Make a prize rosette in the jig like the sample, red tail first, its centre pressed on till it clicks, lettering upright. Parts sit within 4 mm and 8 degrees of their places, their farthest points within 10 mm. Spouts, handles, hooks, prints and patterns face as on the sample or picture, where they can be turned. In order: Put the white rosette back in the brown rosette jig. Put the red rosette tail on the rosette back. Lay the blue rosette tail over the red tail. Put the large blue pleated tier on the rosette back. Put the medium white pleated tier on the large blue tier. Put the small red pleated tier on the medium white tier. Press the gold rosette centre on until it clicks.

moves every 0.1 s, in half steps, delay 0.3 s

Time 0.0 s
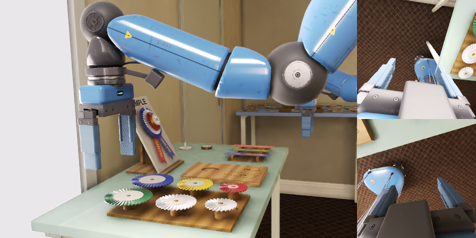C508 R613565574500600500543500590094e635520498 L468541406500600500543500590094e544505391

hold
B501498501
B505495502
B510489504
B515484506
B520478509
B524474510
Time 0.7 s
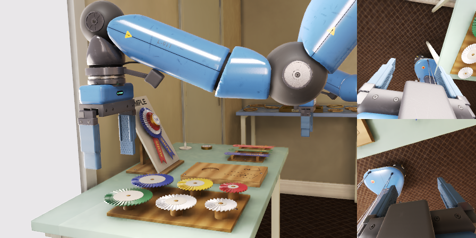C508 R611565577500600500542500591094e634520501 L468541407500600500542500591094e543505393

B527470512
B530467513
B532465514
B534464515
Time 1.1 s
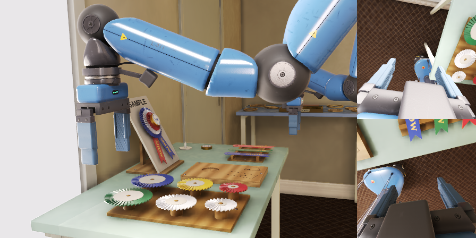C508 R602565590500600500539500592094e627520515 L464541417500600500539500592094e539505405

B535462515
B535461515
B535462515
B534463515
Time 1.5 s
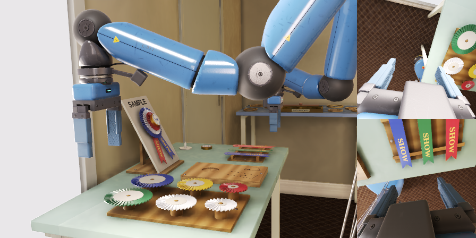C508 R588565609500600500535500594094e616520536 L457541430500600500535500594094e533505422

B533465515
R501498497 B530467514
B527471512
B523474510
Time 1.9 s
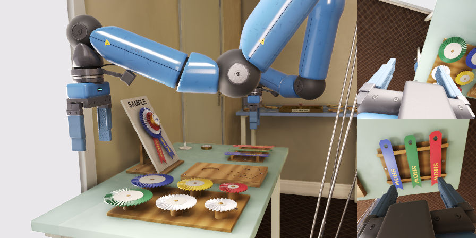C508 R570566631500600500530500595094e604520556 L449541445500600500530500595094e527505438

L503498496 B520479508
B515483507
B510488505
B505493503
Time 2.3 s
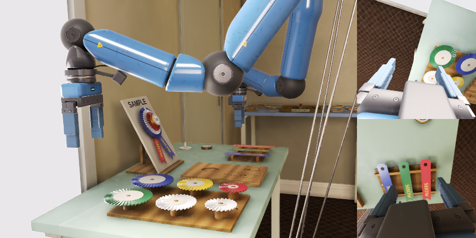C508 R559566643500600500527500596094e594520570 L444541453500600500527500596094e521505450

hold
hold
hold
hold
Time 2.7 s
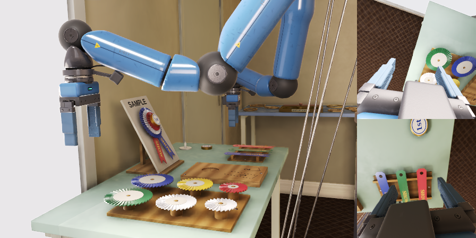C508 R557566645500600500527500596094e592520574 L443541455500600500526500596094e520505453

hold
hold
R480506510502502504460
R459512516502506508460
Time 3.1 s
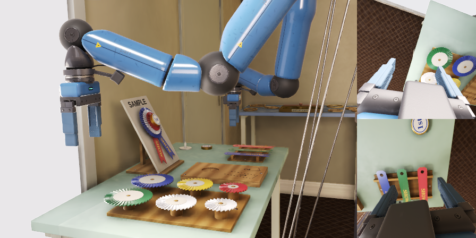C508 R557565645500600500527500596094e592520574 L444541454500600500526500596094e520505453

R432520524503510512460
R409524533505514515500
R391526542507516519460
R384526545510516520462
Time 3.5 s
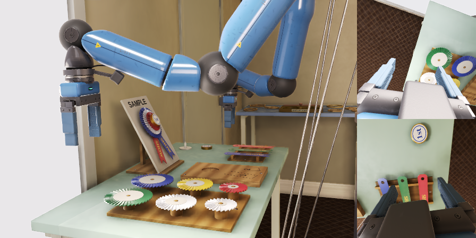C508 R546569649493600502532500595080e589518578 L444541454500600500526500596094e520505453

R380524547510518522500
R383520548510518522500
R390520544511516519500
R405524537511516519500
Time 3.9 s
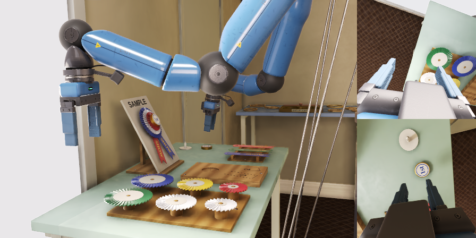C508 R523574658482598509543500590034e580514587 L443541455500600500526500596094e520505453

R437528526506510513500
R467528514
R487518506
hold
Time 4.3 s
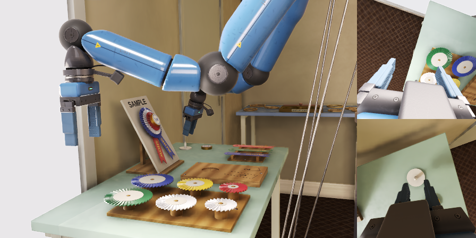C508 R503581666471594517552500585034e569507595 L443541454500600500526500596094e520505453

hold
hold
hold
hold
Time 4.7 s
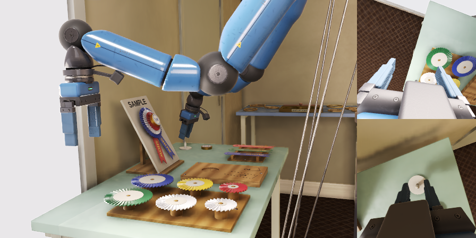C508 R502582666471594518552500585034e567505597 L443541455500600500526500596094e520505453

R499512498
R501524497501500502500
R502530499
R502530499
R500528500
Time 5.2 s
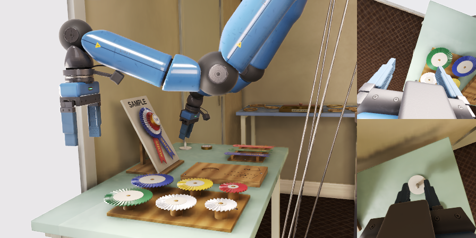C508 R502585666471594518552500585034e567505597 L443541455500600500526500596094e520505453

R500526500
R500514500
hold
hold
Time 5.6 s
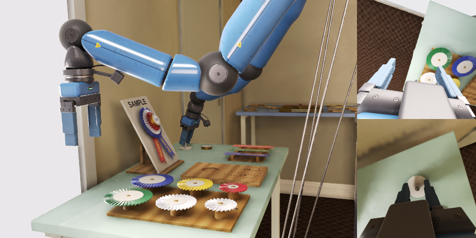C508 R502592666470594518552500585034e565502600 L443541455500600500526500596094e520505453

R502500499500500500474
hold
hold
R500498500
